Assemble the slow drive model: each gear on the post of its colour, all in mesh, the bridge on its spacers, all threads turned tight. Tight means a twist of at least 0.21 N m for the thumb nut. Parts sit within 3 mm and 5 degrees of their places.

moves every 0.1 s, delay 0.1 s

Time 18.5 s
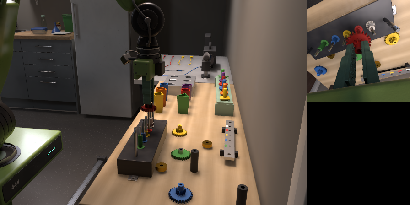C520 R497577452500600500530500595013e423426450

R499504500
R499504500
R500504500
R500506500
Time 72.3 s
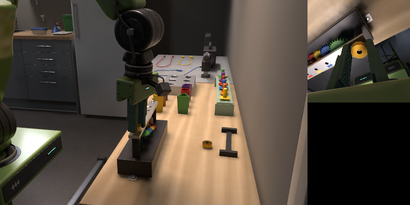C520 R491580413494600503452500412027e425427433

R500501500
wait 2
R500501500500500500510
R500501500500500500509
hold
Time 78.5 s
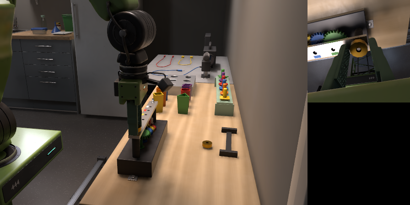C520 R490581414500600500487500401036e422426434

R500500500500480500500
R500500500500467500500
R500500500500461500500
R500500500500460500500
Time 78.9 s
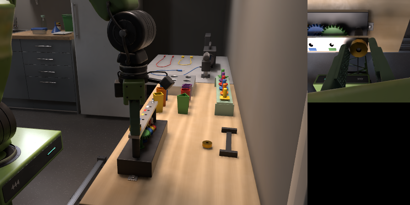C520 R490581414500600500515500401036e422426434

R500500500500460500500
R500500500500460500500
R500500500500461500500
R500500500500461500500
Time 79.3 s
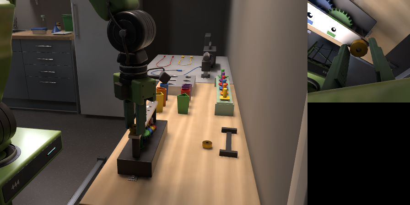C520 R490581414500600500569500428036e422426434

R500500500500461500500
R500501500500460500500
R500501500500460500500
R500500500500461500500
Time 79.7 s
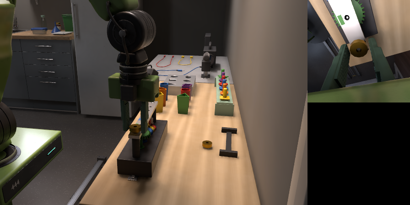C520 R490581414500600500598500480036e422426434

R500499500500461500500
R500500500500460500500
R500500500500460500500
R500500500500461500500
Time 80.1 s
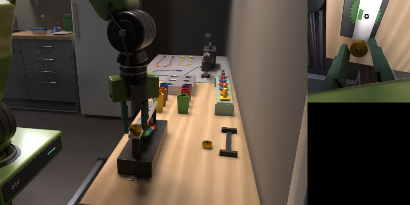C520 R490581414500600500592500539036e422426434

R500500500500461500500
R500500500500460500500
R500500500500460500500
R500500500500461500500
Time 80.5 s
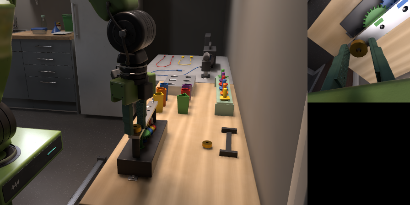C520 R490581414500600500554500584036e422426434

R500500500500461500500
R500500500499461500500
R500500500499460500500
R500500500500460500500
